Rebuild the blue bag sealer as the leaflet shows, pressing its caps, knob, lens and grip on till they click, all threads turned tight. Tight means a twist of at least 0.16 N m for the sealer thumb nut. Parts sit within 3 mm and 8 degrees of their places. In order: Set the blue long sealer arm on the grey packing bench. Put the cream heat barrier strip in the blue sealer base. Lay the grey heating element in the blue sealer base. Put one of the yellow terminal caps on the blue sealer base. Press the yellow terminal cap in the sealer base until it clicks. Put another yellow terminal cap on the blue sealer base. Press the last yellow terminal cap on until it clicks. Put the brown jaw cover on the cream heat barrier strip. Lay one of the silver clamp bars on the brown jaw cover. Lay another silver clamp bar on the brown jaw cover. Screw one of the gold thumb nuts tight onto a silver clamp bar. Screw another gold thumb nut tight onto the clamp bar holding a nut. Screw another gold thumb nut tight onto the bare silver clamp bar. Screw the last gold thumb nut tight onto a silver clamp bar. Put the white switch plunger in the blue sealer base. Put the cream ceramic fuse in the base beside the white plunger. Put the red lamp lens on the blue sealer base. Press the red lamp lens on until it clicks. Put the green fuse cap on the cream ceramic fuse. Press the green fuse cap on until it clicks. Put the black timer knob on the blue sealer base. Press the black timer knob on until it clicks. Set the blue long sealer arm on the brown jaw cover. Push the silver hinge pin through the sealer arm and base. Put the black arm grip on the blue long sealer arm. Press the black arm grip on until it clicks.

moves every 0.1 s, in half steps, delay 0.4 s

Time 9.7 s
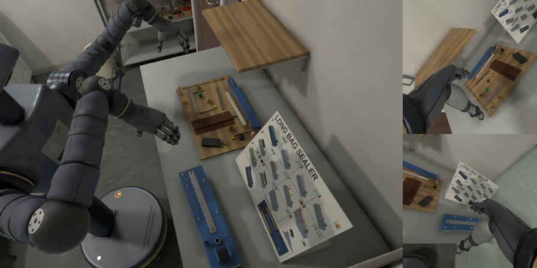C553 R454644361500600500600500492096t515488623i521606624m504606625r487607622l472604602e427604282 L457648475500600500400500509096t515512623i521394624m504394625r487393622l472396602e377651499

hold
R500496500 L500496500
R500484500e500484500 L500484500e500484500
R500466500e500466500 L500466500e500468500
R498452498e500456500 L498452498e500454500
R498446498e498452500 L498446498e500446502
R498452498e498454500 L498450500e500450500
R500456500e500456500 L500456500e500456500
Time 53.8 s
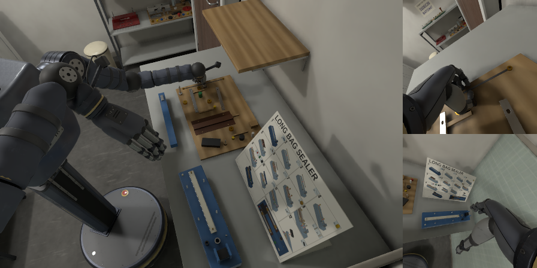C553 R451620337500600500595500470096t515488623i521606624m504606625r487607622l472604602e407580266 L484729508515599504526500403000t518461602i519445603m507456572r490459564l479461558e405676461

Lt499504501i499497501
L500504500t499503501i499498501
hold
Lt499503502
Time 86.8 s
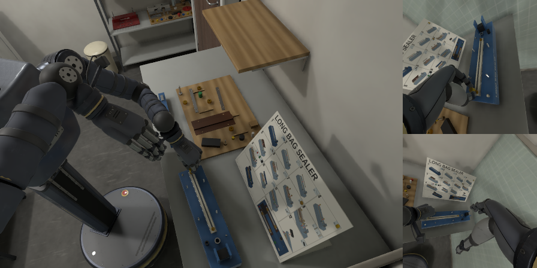C553 R451620337500600500595500470096t515488623i521606624m504606625r487607622l472604602e407580266 L472704362500600499423500564001t515464624i516441625m507455563r489457556l478458551e417679446

L500510500
L500508500
hold
hold
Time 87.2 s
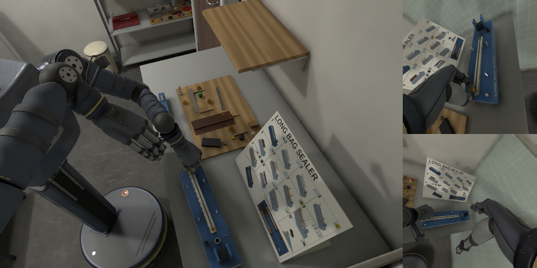C553 R451620337500600500595500470096t515488623i521606624m504606625r487607622l472604602e407580266 L472706362500600499423501564001t515464624i516441625m507455563r489457556l478458551e416680446

hold
Lt501495498i501506498
L500496500t500499500i500501500
L500494500t500501500i500499500
L500490500502500500500t500502500i500497500
L500490500t500502500
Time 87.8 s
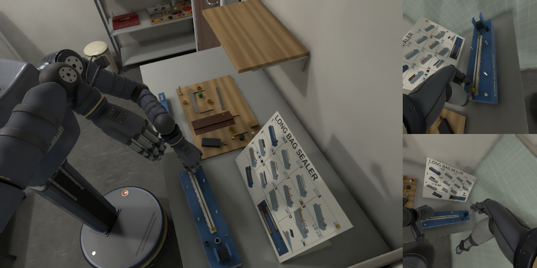C553 R451620337500600500595500470096t515488623i521606624m504606625r487607622l472604602e407580266 L472707362500600499423500564001t515464624i516441625m507455563r489457556l478458551e415680446

L500490498t500502500
L500488498t500503500i499500500m500501503r500501502l501501502
L500488498i499499500m500501507r500501504l501501504
Lt500502500m500502505l500501503
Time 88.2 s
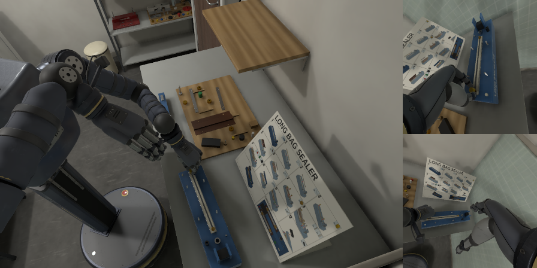C553 R451620337500600500595500470096t515488623i521606624m504606625r487607622l472604602e407580266 L472705363500600500423500564004t515466624i516438625m507455563r489457556l478458551e416680446

Lm500500506r500501506l500501505
Lm499500505
Lr500501505l501501504
Lt500497500i500503500m500500503
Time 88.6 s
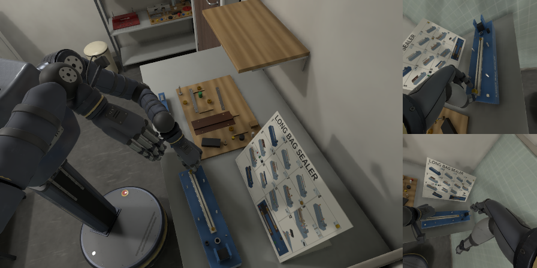C553 R451620337500600500595500470096t515488623i521606624m504606625r487607622l472604602e407580266 L472703362500600500423500564007t515469624i516437625m507456568r490458559l478459554e417679446

Lt500496500i500504500
Li500504500
Lt500497500i500505500
Lt500497500i500505500
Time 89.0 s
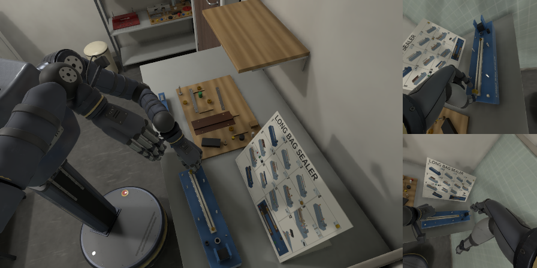C553 R451620337500600500595500470096t515488623i521606624m504606625r487607622l472604602e407580266 L472703362500600500423500564008t515469624i516436625m506457573r490460565l478461559e417679446

Lt500497500
Lt501491497i502510496m500500499r500500499
L500504500t500499500i500501500m499500500r501500500
L500510500t500494498i501506498m500500499r500500499
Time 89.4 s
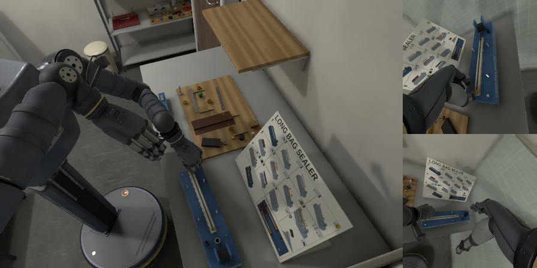C553 R451620337500600500595500470096t515488623i521606624m504606625r487607622l472604602e407580266 L472703362500600500423500564001t515465624i516442626m507457574r490460566l478461559e417679446

L500514500t499500500i500501500m500500497r500500497l501500497
L498514500t501491497i502510496
L498520502t501489496i502511495m500500497r500500497
L498526502t501488496i502512495m500500497r500500497l501500498
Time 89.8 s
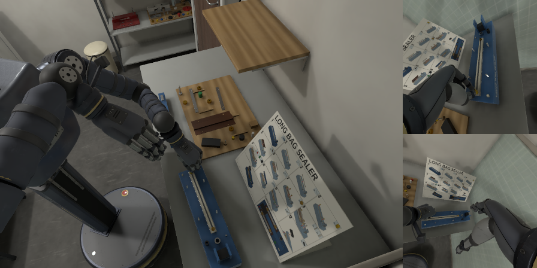C553 R451620337500600500595500470096t515488623i521606624m504606625r487607622l472604602e407580266 L472704362500600500423500564000t515461623i517447625m506457574r490460566l479461559e417679446

L500530502m500500497l501499498
L500536502m500500497r500500497l500500498
L500540502m500500497l500500498
L499544504t502490496i502511496m500500497r500499497l500500498
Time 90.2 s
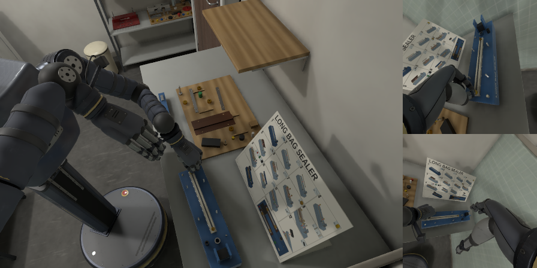C553 R450620337500600500595500470096t515488623i521606624m504606625r487607622l472604602e407580266 L472704362501600499423501564000t515460623i517449624m506457571r490460563l479461556e416680446

L499548504i502510496m500500497l500499498
Lt502491497m500500497
L497550503m500499498r500499499l500499499
Lt502488496i502512495l500499499
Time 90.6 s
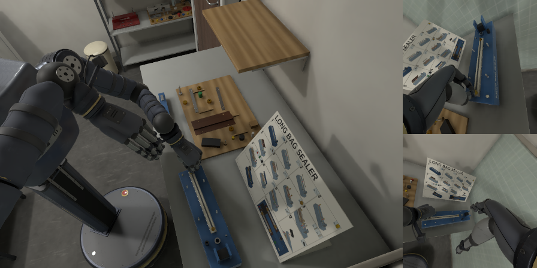C553 R449620337500600500595500470096t515488623i521606624m504606625r487607622l472604602e407580266 L472705362502600499423502564000t514459623i517449624m506456567r490460559l479461554e416680446

Lt502486495i502513494m500499499r499499499
Lr499499499l500499499
L499544504
L499516504t502492498i501507497m500500502r500500502l500501501
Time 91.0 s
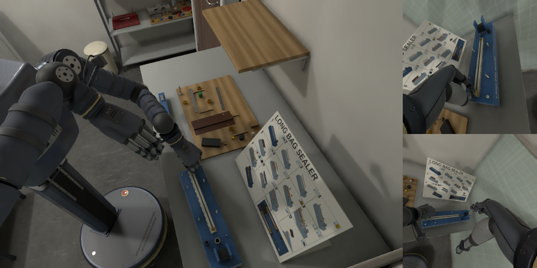C553 R449620337500600500595500470096t515488623i521606624m504606625r487607622l472604602e407580266 L472705362502600499423503564000t514460623i517449624m506455563r490458557l478459551e416680446

L499488504t501502500i499497500m500501503r500501504l500501503
L500482502t501509502i499490501m500501509r500500506l501503506
Lt500510502i498489502m500501506r500501504l501502507
Li499492501r500500502
Lm500500502r500500502
L500498500t500503500i500497500r500500502
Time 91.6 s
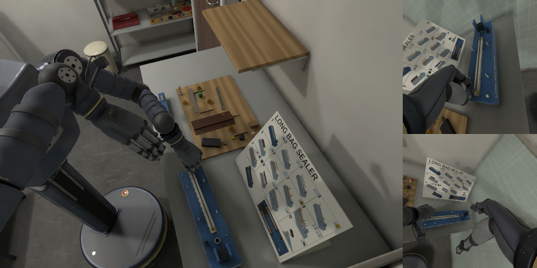C553 R451621337500600500595500470096t515488623i521606624m504606625r487607622l472604602e407580266 L472703362500600500423500564000t515461623i517447624m506456566r490459559l478459553e418679445

L504492501t500504500i499495500m500500502r500500502
L509482506m500500502r500500502
L521482519i500498500
L534492534r500501501
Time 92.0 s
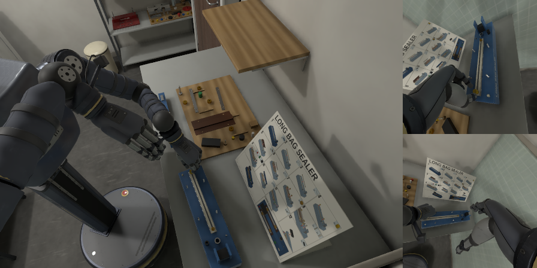C553 R450620337500600500595500470096t515488623i521606624m504606625r487607622l472604602e407580266 L471702362500600500423500564007t515469625i515438625m507456572r490459563l478461559e418679445

L551508550
L561522560
L567528570502500500500
L568530574
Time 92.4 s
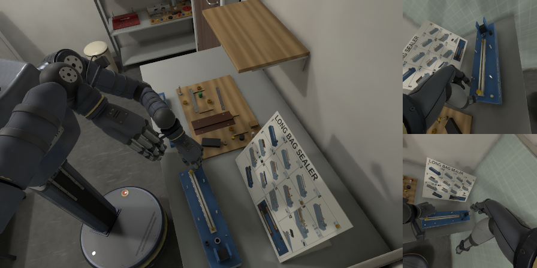C553 R451620337500600500595500470096t515488623i521606624m504606625r487607622l472604602e407580266 L475699365500600500423500564013t515473625i515434625m507456574r490459565l479461559e419677447

L568526574
L568524574
L568520576
L568520576
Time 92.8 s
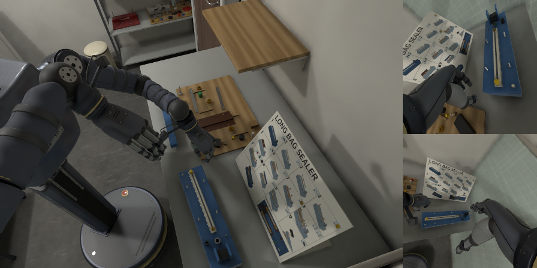C553 R451620337500600500595500470096t515488623i521606624m504606625r487607622l472604602e407580266 L486703376499600501423499564013t515473625i515434625m507456574r490460566l479461559e420673453

L565518577
L560518574
L550520562
L539524549498498498500
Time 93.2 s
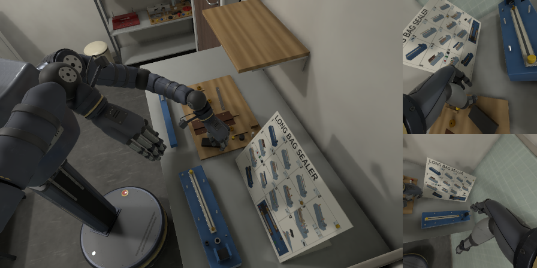C553 R451620337500600500595500470096t515488623i521606624m504606625r487607622l472604602e407580266 L501708392499600501424499564013t515473625i515434625m507456574r490460566l479461559e421669457

L524528530
L513526515
L503516505
L500504502
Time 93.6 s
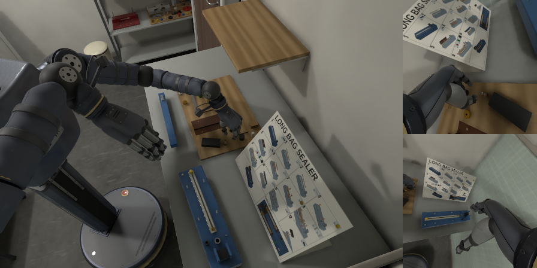C553 R451620337500600500595500470096t515488623i521606624m504606625r487607622l472604602e407580266 L515713409499600501423499564013t515473625i515434625m507456574r490460566l479461559e425666456

hold
hold
hold
L500508500
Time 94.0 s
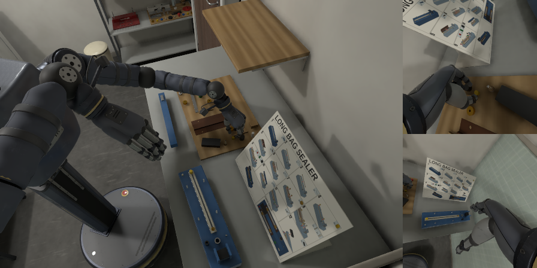C553 R451620337500600500595500470096t515488623i521606624m504606625r487607622l472604602e407580266 L517717412500600500423500564013t515473625i515434625m507456574r490460566l479461559e425666455

L500516500
L500524500500502500500
L500526500
L500524500
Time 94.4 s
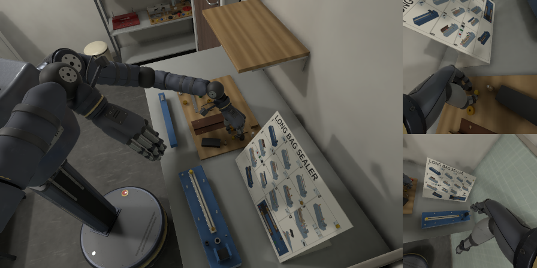C553 R451620337500600500595500470096t515488623i521606624m504606625r487607622l472604602e407580266 L517718412500600500423500564013t515473625i515434625m507456574r490460566l479461559e425666455

L500514500
L500506500
hold
hold
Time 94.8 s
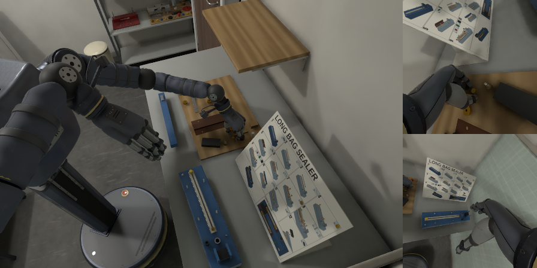C553 R451620337500600500595500470096t515488623i521606624m504606625r487607622l472604602e407580266 L517723412500600500424500564013t515473625i515434625m507456574r490460566l479461559e425668454

hold
Lt500494500i500505500
hold
Lt500494500i500505500
Lt500500499i500505500
Li501505500
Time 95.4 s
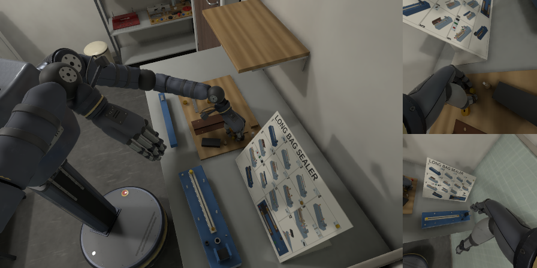C553 R451620337500600500595500470096t515488623i521606624m504606625r487607622l472604602e407580266 L517724412500600500424500564013t515473625i515434625m507456574r490460566l479461559e425668453

Lt500501500i501505500
Li501506500
Lt500499500i500502500
Lt500494498i500504498m500500499r500500499
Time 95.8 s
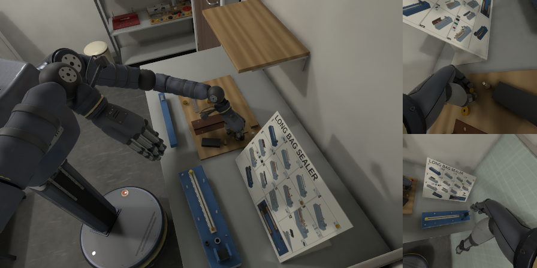C553 R451620337500600500595500470096t515488623i521606624m504606625r487607622l472604602e407580266 L517724412500600500423500564005t515468624i516441626m507456574r490460566l479461559e425668453

Lt501489496i501508496m500500497r500500497l501500497
Lt501489497
Li502509497m500500497r500500497
L500500500t501490498i502510497m500500497r500500497l501499497
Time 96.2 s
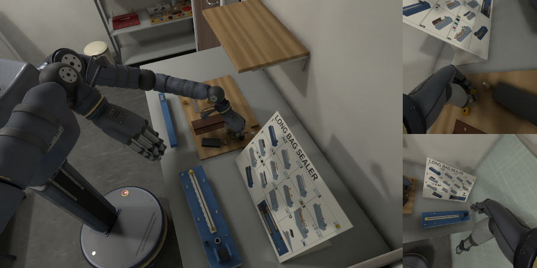C553 R451620337500600500595500470096t515488623i521606624m504606625r487607622l472604602e407580266 L517724412500600500423500564005t515470625i516444626m507456574r490460566l479461559e425668453

Lm500500497
Lm500500497r500500497l500499498
L500494500t501489497m500500497r500499497l500500498
L500486500i501510496m500500497l500500498
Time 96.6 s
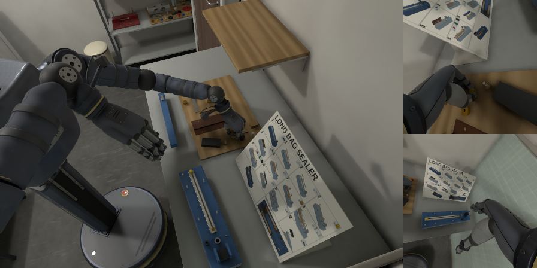C553 R451620337500600500595500470096t515488623i521606624m504606625r487607622l472604602e407580266 L517724412500600500423500564002t515468624i517445625m507456570r490460562l479461556e425668453

L500474492500498500500m500500497r500499498l500499498
L498462479
L495456458500496500500t502489497m500499498r500499498
L490458432500490500500
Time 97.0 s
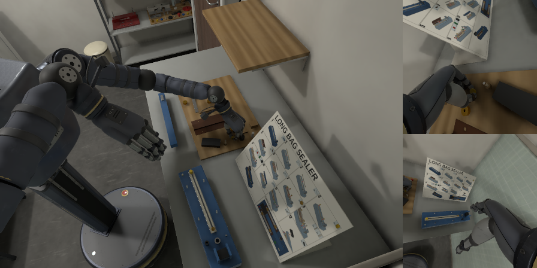C553 R451620337500600500595500470096t515488623i521606624m504606625r487607622l472604602e407580266 L517723412500600500424500564002t515467624i517445625m507456567r490459559l479460553e425668454

L486466415500486500500r500499499l500499499
L485474409500486500500
L483478406500484500500
L482480402500482500500
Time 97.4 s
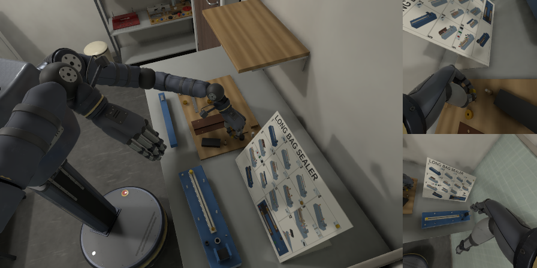C553 R451620337500600500595500470096t515488623i521606624m504606625r487607622l472604602e407580266 L517715406500600500422500562003t515468624i516445625m507455564r490458557l478459551e426667453

L480480402500480500500
L478482401500478500500
L478482401500478500500
L476484401500478500500
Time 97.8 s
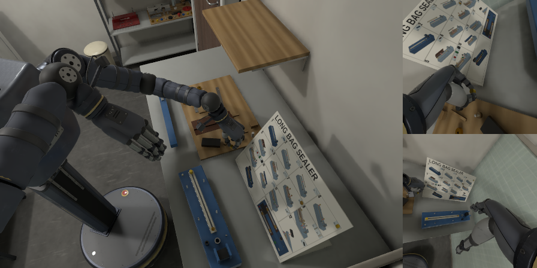C553 R451620337500600500595500470096t515488623i521606624m504606625r487607622l472604602e407580266 L514710389500600500416500554003t515468624i516445625m507455563r490458556l478458551e428670447

L476484401500478500500
L476486401500478500500
L474486400500476500500
L474484400500476500500e514490417
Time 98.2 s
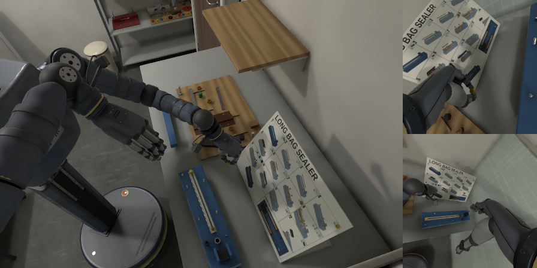C553 R451620337500600500595500470096t515488623i521606624m504606625r487607622l472604602e407580266 L509706368500600500409500540003t515468624i516445625m507455563r490458556l478458551e431675433

L474484402500476500500e519478422
L472486404500476500500e512478415
L470488403500476500500
L469490405500476500500
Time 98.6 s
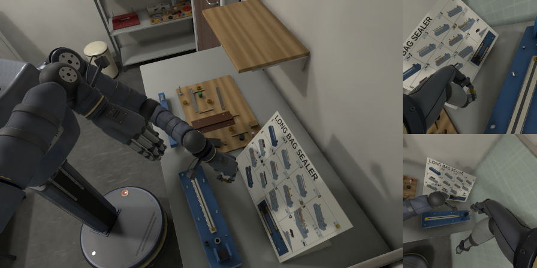C553 R451620337500600500595500470096t515488623i521606624m504606625r487607622l472604602e407580266 L503703344500600500402500522003t515468624i516445625m507455563r490458556l478458551e433676410

L471496414500478500500e503468419
L477504427500482500500e515458442
L484510450500486500500e514464462
L490518471e505482477
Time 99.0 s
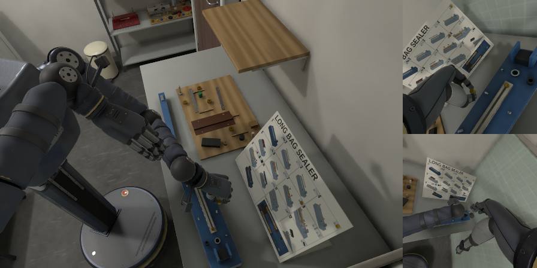C553 R451620337500600500595500470096t515488623i521606624m504606625r487607622l472604602e407580266 L497700323500600500400500504003t515468624i516445625m507455563r490458556l478458551e434671391

L495518487500496500500e500494490
hold
hold
hold
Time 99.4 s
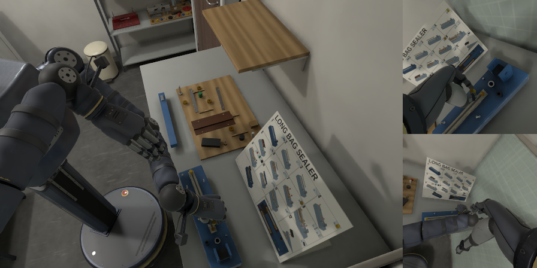C553 R451620337500600500595500470096t515488623i521606624m504606625r487607622l472604602e407580266 L493700310500600500400500493003t515468624i516445625m507455563r490458556l478458551e436665382

hold
Lt503489497m500500499r499499500
hold
hold
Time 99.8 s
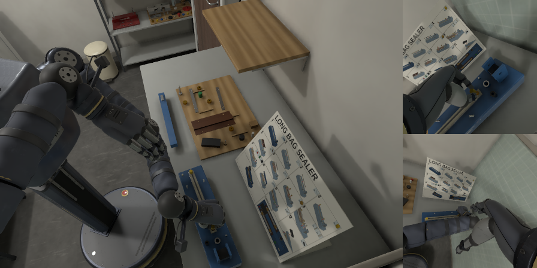C553 R451620337500600500595500470096t515488623i521606624m504606625r487607622l472604602e407580266 L492703308500600501400500491003t515468624i516445625m507455563r490458556l478458551e436664381

L498502500
L498506500e503496505
L498510500e507494506
L502510500e507494506
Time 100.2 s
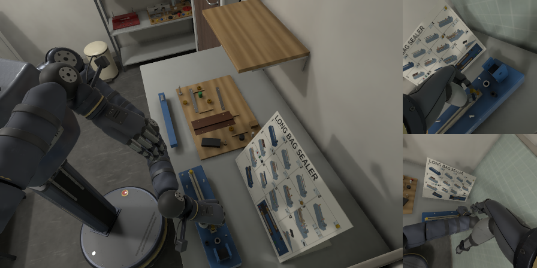C553 R451620337500600500595500470096t515488623i521606624m504606625r487607622l472604602e407580266 L492703308500600500400500491003t516468624i516445625m507455563r490457556l478458551e436664381

L500510500e507494506
L500508500e507494506
L500508500e507494506
L500510500e505494505
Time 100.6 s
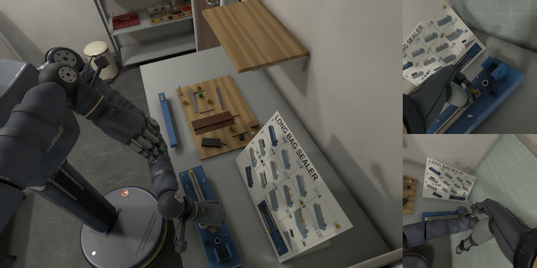C553 R451620337500600500595500470096t515488623i521606624m504606625r487607622l472604602e407580266 L492705308500600500400500491003t516468624i516445625m507455563r490457556l478458551e437664381

L500506500e503496503
Le502498502
hold
hold
